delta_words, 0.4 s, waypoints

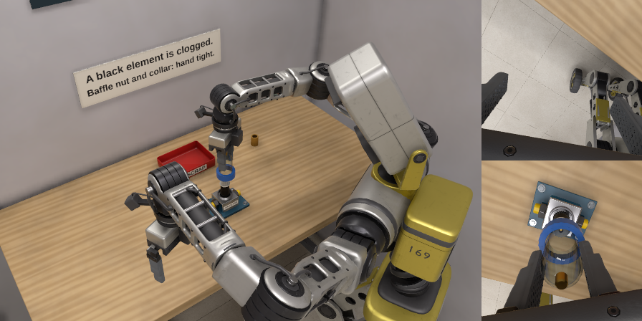R -37 868 1019, 0 100 0, 39 0 92, 37. L -126 792 627, 0 100 0, 53 0 85, 110. Base. Camera 1047, 0 65 76, 100 -1 0

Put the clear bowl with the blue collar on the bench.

R right 57 up 2 near 6 cw 49 close 6 L right 0 B500500500
